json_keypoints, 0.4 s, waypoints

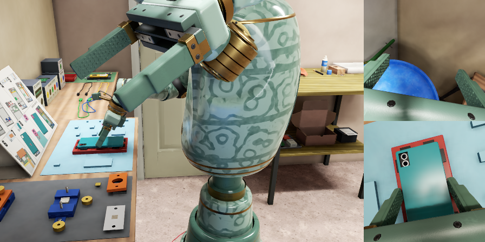R 450 -128 37, 49 8 -87, 16 -99 0, 75. L 203 610 451, 70 52 -50, 61 -79 2, 110. Base. Camera 113 918 531, 4 -93 -37, -100 -4 1
{"right": {"points": [390.5, -137.5, 140.9, 442.2, -81.0, 37.1, 457.1, -174.5, 36.8]}, "left": {"points": [119.4, 547.6, 510.8, 242.4, 558.1, 452.7, 163.5, 661.3, 449.5]}, "base": [0.0, 0.0, 0.000]}

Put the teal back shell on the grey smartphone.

{"right": {"points": [390.9, -137.4, 139.4, 441.4, -73.5, 35.6, 458.7, -181.8, 35.3]}}
